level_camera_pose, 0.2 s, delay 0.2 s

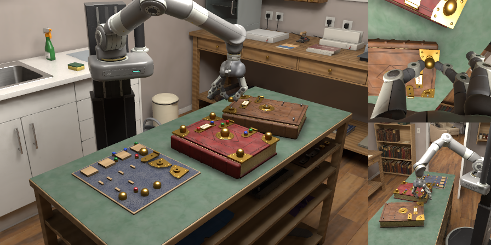R 220 613 1631, 0 100 0, -90 0 44, 20, tips 0 -23 175, 30 95 176, 0 21 177, -30 95 176. Base. Camera 1616, 0 42 91, 100 0 0
R555653658500600500410500544020t500500500i500500500m500500500r500500500 B500500500

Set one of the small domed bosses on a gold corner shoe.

R556659660500600501409500541006t500516494m500477490
